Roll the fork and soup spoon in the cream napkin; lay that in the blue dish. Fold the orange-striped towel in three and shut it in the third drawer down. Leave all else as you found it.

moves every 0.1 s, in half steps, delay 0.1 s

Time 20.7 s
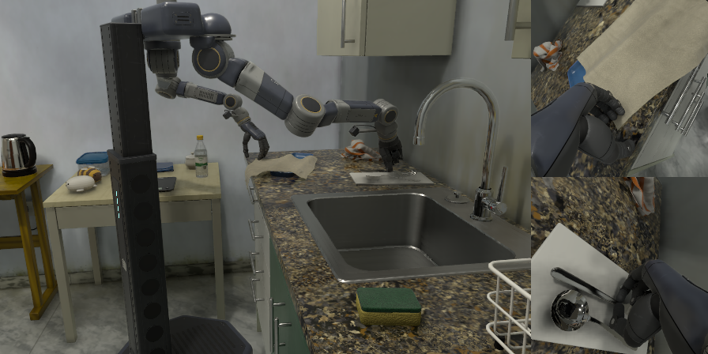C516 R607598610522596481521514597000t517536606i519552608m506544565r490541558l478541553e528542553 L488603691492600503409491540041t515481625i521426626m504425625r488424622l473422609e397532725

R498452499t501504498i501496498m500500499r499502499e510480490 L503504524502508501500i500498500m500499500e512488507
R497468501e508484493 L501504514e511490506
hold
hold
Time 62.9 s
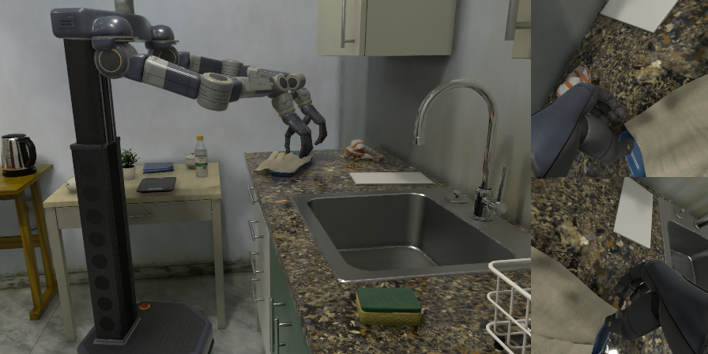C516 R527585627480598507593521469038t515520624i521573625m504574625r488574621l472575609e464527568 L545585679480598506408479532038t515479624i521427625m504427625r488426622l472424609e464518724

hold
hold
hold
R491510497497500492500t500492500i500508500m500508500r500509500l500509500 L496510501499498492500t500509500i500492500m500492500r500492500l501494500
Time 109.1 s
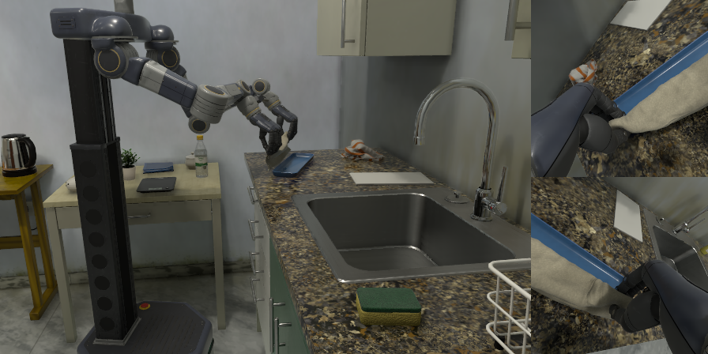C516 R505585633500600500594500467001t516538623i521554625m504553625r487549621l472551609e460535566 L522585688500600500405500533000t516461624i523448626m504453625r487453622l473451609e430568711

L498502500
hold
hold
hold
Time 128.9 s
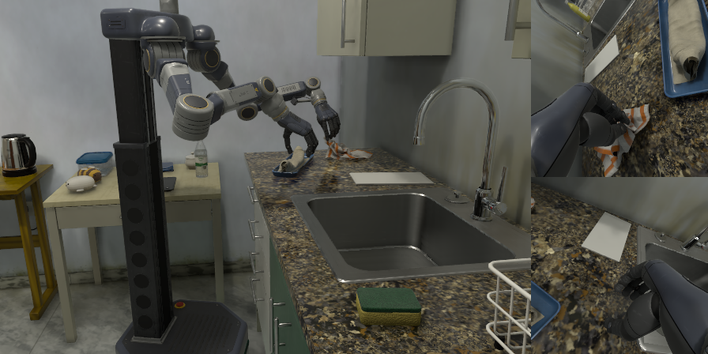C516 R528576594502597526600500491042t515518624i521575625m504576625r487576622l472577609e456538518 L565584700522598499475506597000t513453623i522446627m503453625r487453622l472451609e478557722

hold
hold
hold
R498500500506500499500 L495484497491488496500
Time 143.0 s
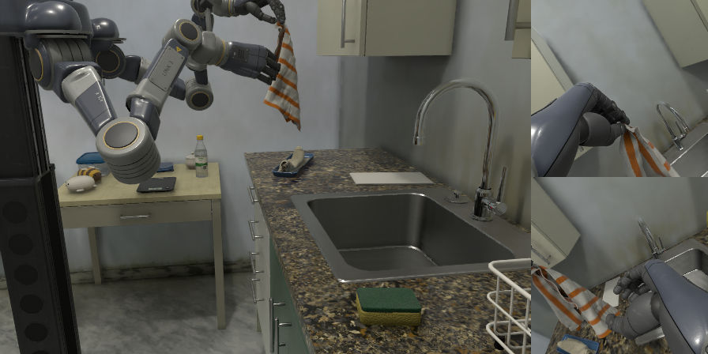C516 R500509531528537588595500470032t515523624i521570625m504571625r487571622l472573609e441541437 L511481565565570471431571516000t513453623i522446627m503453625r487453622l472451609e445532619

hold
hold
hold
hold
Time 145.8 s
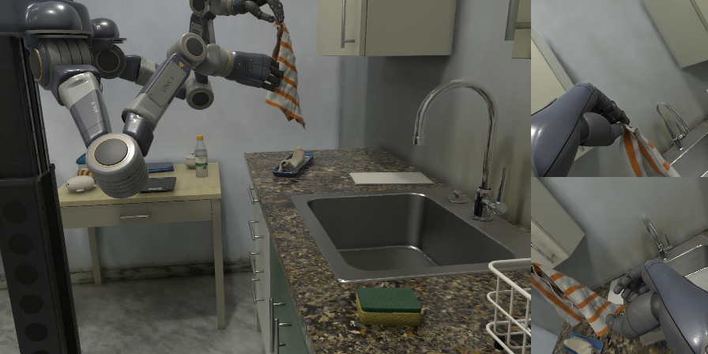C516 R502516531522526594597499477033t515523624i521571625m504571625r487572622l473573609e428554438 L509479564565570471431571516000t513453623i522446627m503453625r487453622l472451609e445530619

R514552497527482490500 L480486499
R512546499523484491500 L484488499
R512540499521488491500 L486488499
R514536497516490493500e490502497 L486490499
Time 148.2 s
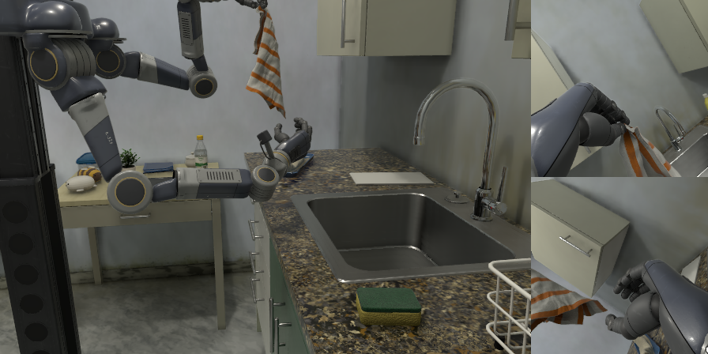C516 R517548547482466592597479512033t515522624i521571625m504571625r487572622l472574609e428571472 L499471563565570471431571515000t513453623i522446627m503453625r487453622l472451609e447522620

hold
hold
hold
hold
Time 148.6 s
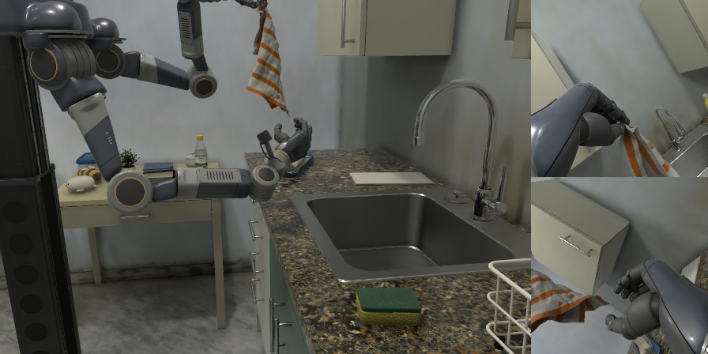C516 R517548547482466592597479512033t515522624i521571625m504571625r487572622l472574609e428571472 L499471563565570471431571515000t513453623i522446627m503453625r487453622l472451609e447522620

hold
hold
hold
hold
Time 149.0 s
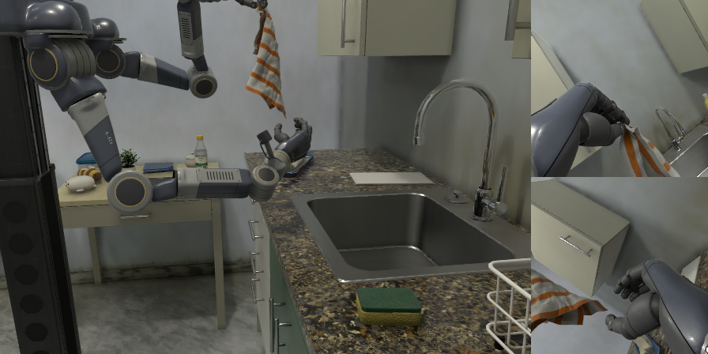C516 R517548547482466592597479512033t515522624i521571625m504571625r487572622l472574609e428571472 L499471563565570471431571515000t513453623i522446627m503453625r487453622l472451609e447522620

hold
hold
hold
hold
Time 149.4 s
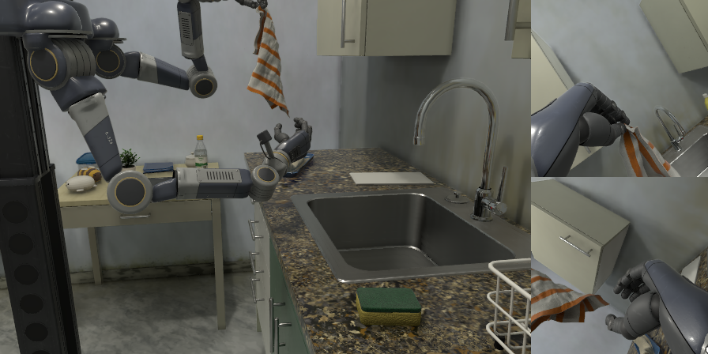C516 R517548547482466592597479512033t515522624i521571625m504571625r487572622l472574609e428571472 L499471563565570471431571515000t513453623i522446627m503453625r487453622l472451609e447522620

hold
hold
hold
hold
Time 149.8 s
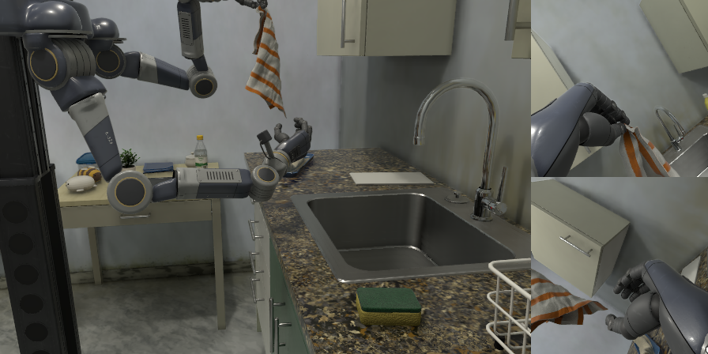C516 R517548547482466592597479512033t515522624i521571625m504571625r487572622l472574609e428571472 L499471563565570471431571515000t513453623i522446627m503453625r487453622l472451609e447522620

hold
hold
hold
hold
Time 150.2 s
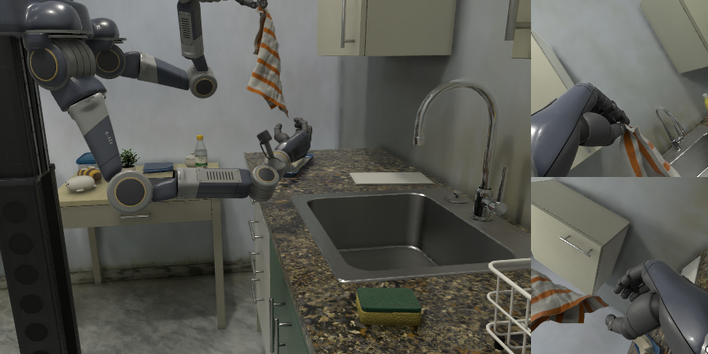C516 R517548547482466592597479512033t515522624i521571625m504571625r487572622l472574609e428571472 L499471563565570471431571515000t513453623i522446627m503453625r487453622l472451609e447522620

R495492516500500494500
R494484532501500490500e512498527
R494482538501498490500e514498531
R494482538501498490500e512498529
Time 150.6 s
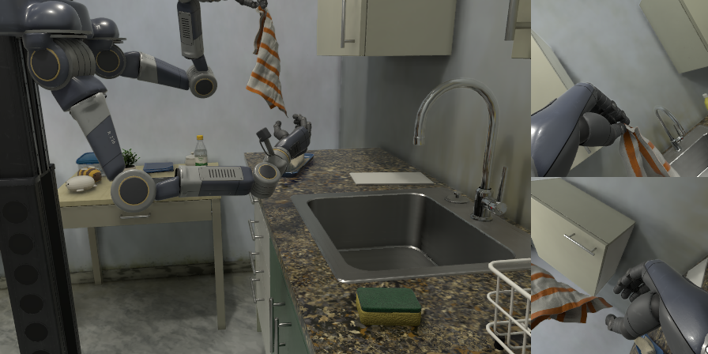C516 R516546552479467592596474512033t515522624i521571625m504571625r487572622l472574609e429571476 L499471563565570471431571515000t513453623i522446627m503453625r487453622l472451609e447522620

R494480536500500492500e510498527
R492478532500500494500
R490478525500500496500
R491478517
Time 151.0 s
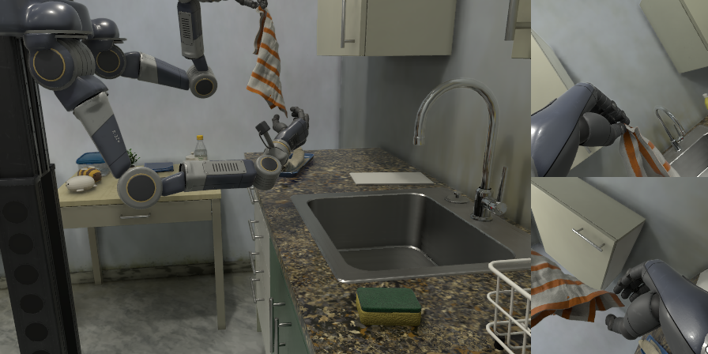C516 R515541559477468592594469513033t515522624i521571625m504571625r487572622l472574609e431571480 L499471563565570471431571515000t513453623i522446627m503453625r487453622l472451609e447522620

R493486510
hold
hold
Rt500504500i500496500m500496500r500495500l500496500
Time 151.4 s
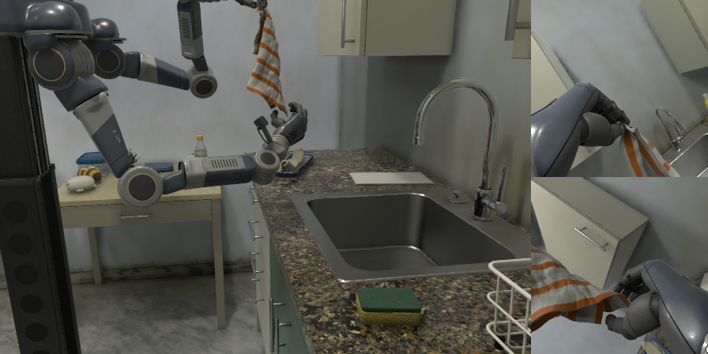C516 R514540561477468592594469513033t515522624i521571625m504571625r487572622l472574609e431571480 L499471563566570471431571515000t513453623i522446627m503453625r487453622l472451609e447522620

Rt500505500i500495500r500494500l500495500
Ri500495500m500496500r500494500l500495500
Rt500504500i500495500m500496500r500494500l500495500
Rt500504500i500495500m500496500r500494500l500495500
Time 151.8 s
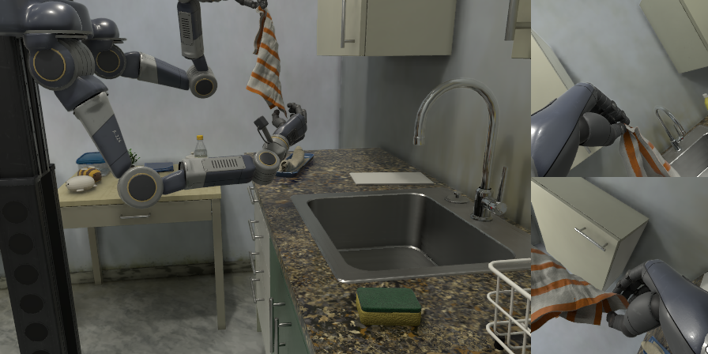C516 R514540561477468592594469513022t515528624i521565626m504566625r487564622l472568609e431571480 L499471563565570471431571515000t513453623i522446627m503453625r487453622l472451609e447522620

Rt500504500i500494500m500496500r500494500l500495500
Rt500504500i500494500m500496500r500494500l500494500
Rt500504500i500494500m500496500r500494499l500494500
Rt500504500i500494500m500495500r500494499l501494500
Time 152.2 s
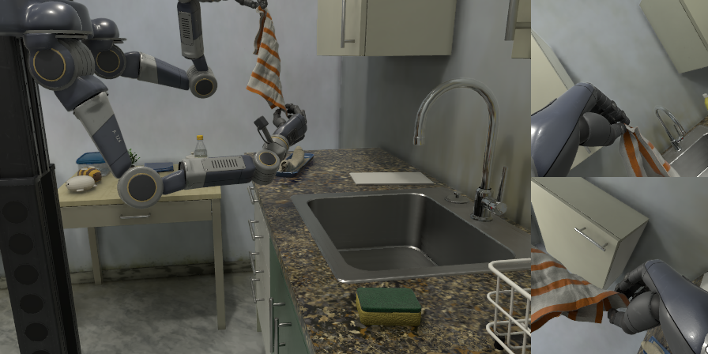C516 R514540561477468592594469513011t515533624i521558626m504561625r487556622l472560609e431571480 L499471563565570471431571515000t513453623i522446627m503453625r487453622l472451609e447522620

Rt500504500i500494500m500495500r500494500l501494500
Rt500504500i500494499m500495500l500494500
Rt500505500m500495500
Rt500505500i500495499m500495500r500496500l500494500
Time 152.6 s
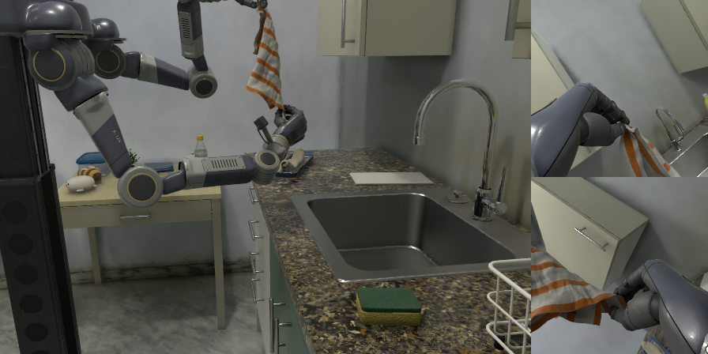C516 R514540561477468592594469513001t515537625i521551625m504554625r487551622l472553609e431571480 L499471563565570471431571515000t513453623i522446627m503453625r487453622l472451609e447522620

Rt500505500m500495500
Rt500507500m500495500
Rt500508499m500495500
Rt501510497i499494498m500498499
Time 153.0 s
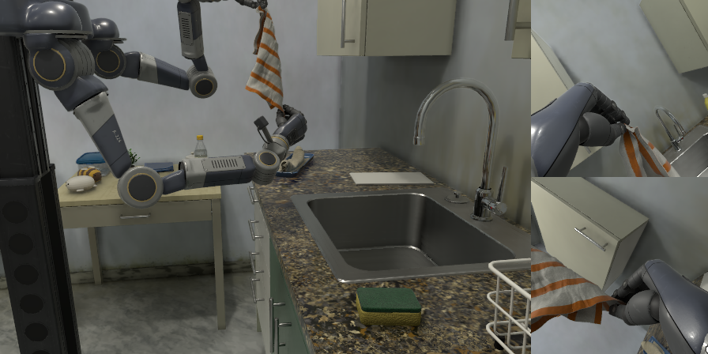C516 R514540561477468592594469513000t514539626i522551626m503549626r487547622l472549609e431571480 L499471563565570471431571515000t513453623i522446627m503453625r487453622l472451609e447522620

Rt503523491i498486495m501495497
Rt504534483i497480491m501492495
Rt505537481i497478490m501490495
hold
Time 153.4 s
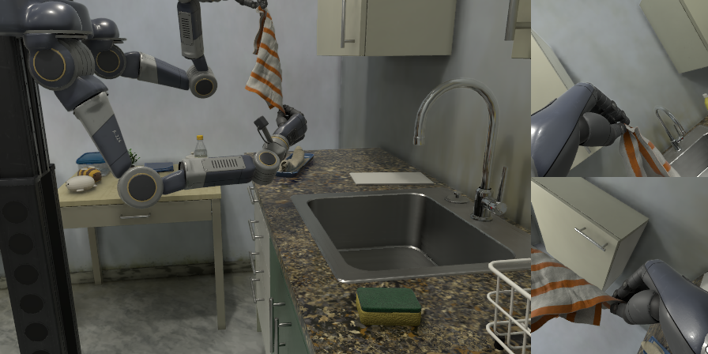C516 R514540561477468592594469513000t514542625i522550626m502547625r487547622l472549609e431571480 L499471563565570471431571515000t513453623i522446627m503453625r487453622l472451609e447522620

R496498498
R496496498
hold
hold
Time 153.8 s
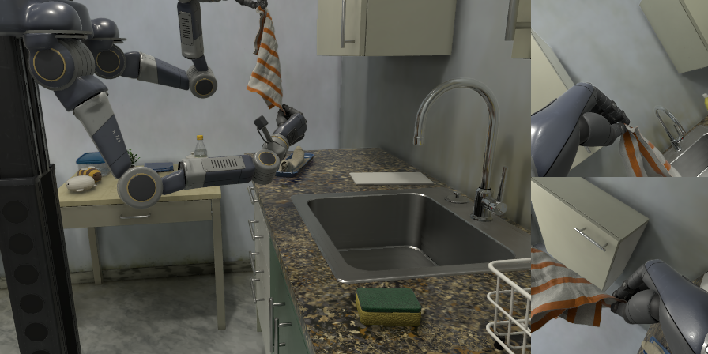C516 R514540560477468592594469513000t514543624i523550626m502546625r487547622l472549609e431571480 L499471563565570471431571515000t513453623i522446627m503453625r487453622l472451609e447522620

hold
hold
R498484474486506497500 L498514502498500504500
R495470450470510496500 L500528504495500510500
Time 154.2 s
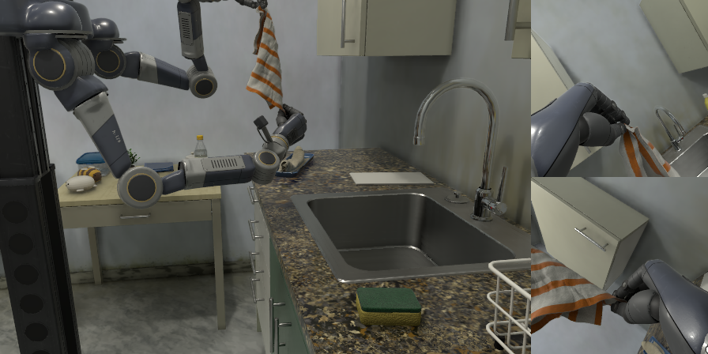C516 R514539559479472594594469512000t514543624i523550626m502547625r487547622l472549609e430571478 L499472564565571471430570515000t513453623i522446627m503453625r487453622l472451609e447523620

R494464439464510496500 L500534504495500510500
R496464440462510496500 L500536504495500510500
R496464442462510496500e511474427 L502536504495500510500
R495464444464510496500 L502534504495500510500
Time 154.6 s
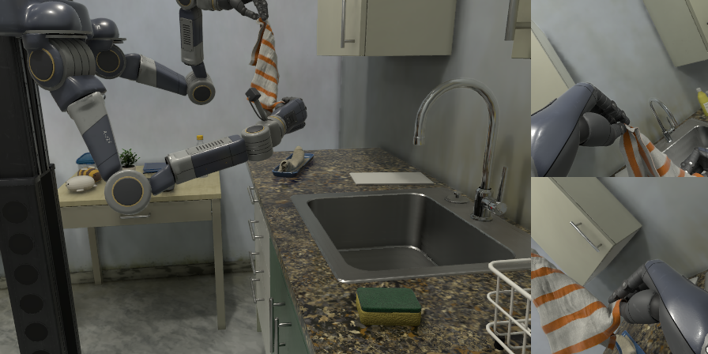C516 R514532546486500599594470513000t514544624i523550626m502547625r487547622l472549609e429569463 L499480564559574468425565513000t513453623i522446627m503453625r487453622l472451609e445529620

R495462448464510496500 L500534504495500512500
R495460452464510496500 L500536504495500512500
R493458455464512496500 L500536504497500510500
R490456459462512498500 L500536502497500510500
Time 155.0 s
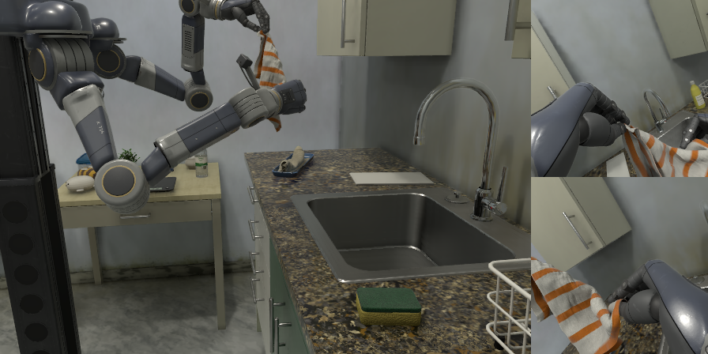C516 R514525535495527596595470513000t514544624i523551626m502547625r487547622l472549609e432560448 L500489565553578466420559511000t513453623i522446627m503453625r487453622l472451609e443534620

R492458469462510498500 L500542500495500510500
R493462480464510496500e533426450 L500550498495500510500
R491462485464510496500 L500554496495500510500
R491460485464510496500 L498556494495500510500e476538499
